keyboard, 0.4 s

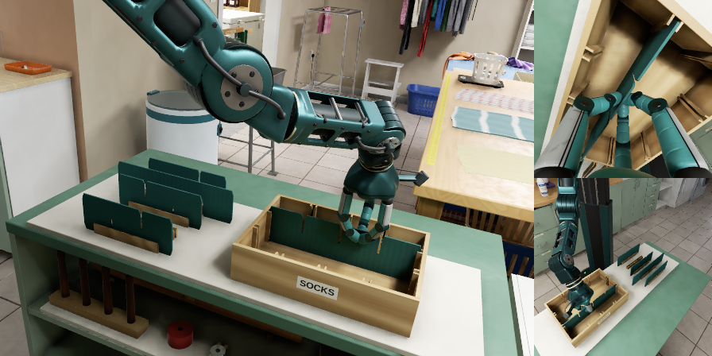R 212 435 734, -1 100 1, -38 1 -93, 0, tips 0 -11 152, 5 3 151, -6 3 151. Base. Camera 524, 4 41 91, 100 -9 0

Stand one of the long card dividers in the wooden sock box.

> r1 z6 thumb 0 -12 4 index 14 7 6 middle -12 7 7
